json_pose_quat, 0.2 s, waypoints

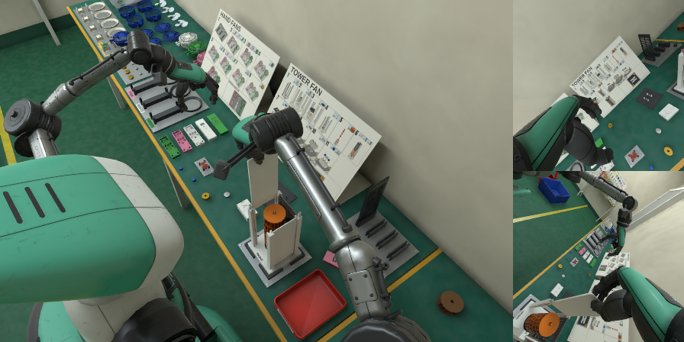R 401 45 414, 24 0 -97, 10 100 2, 0, tips 16 40 124, 24 54 125, 6 53 125, -9 41 57, -21 39 53. L 454 357 335, 0 0 -100, -95 31 0, 66, tips 15 -6 124, 24 -87 125, 6 -87 125, -10 -40 66, -21 -39 60. Base. Camera 102 -333 985, 38 48 -79, 76 -65 -4
{"right": {"position": [0.401, 0.045, 0.414], "rotation": [0.120, 0.049, 0.991, 0.005], "gripper": 0.000, "thumb": [0.016, 0.040, 0.124], "index": [0.024, 0.054, 0.125], "middle": [0.006, 0.053, 0.125], "ring": [-0.009, 0.041, 0.057], "little": [-0.021, 0.039, 0.053]}, "left": {"position": [0.454, 0.357, 0.335], "rotation": [0.002, -0.588, 0.809, 0.000], "gripper": 0.066, "thumb": [0.015, -0.006, 0.124], "index": [0.024, -0.087, 0.125], "middle": [0.006, -0.087, 0.125], "ring": [-0.010, -0.040, 0.066], "little": [-0.021, -0.039, 0.060]}, "base": [0.000, 0.000, 0.000]}

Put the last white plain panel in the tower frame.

{"right": {"position": [0.402, 0.046, 0.395], "rotation": [0.118, 0.047, 0.992, 0.006], "thumb": [0.019, 0.059, 0.117], "index": [0.022, 0.045, 0.121], "middle": [0.006, 0.044, 0.121]}, "left": {"thumb": [0.015, -0.007, 0.124], "little": [-0.021, -0.039, 0.059]}}
